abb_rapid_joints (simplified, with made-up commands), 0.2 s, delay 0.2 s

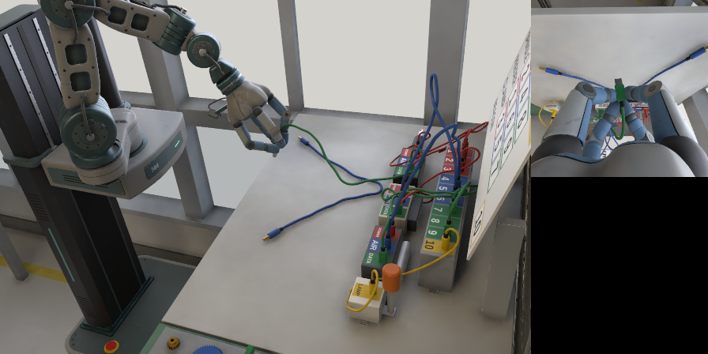R joints 61 -106 2 130 24 21 -14, 503 31 975, 56 1 -83, 59 70 40, 5, tips 0 -15 155, 21 0 157, 0 9 152, -8 0 152. Torso joints 578. Base. Camera 938 -900 1634, -37 72 -59, 92 38 -12
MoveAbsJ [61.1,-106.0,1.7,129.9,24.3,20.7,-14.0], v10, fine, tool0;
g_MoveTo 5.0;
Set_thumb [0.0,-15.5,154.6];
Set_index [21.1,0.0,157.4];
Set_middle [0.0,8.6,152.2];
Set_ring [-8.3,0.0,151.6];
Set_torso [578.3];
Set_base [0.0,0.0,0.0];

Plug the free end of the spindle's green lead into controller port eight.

MoveAbsJ [62.3,-88.2,7.2,119.1,13.8,16.6,-25.2], v400, fine, tool0;
g_MoveTo 0.0;
Set_thumb [0.0,6.4,140.8];
Set_index [-19.0,0.0,128.6];
Set_middle [0.0,-17.7,131.0];
Set_ring [16.0,0.0,132.3];
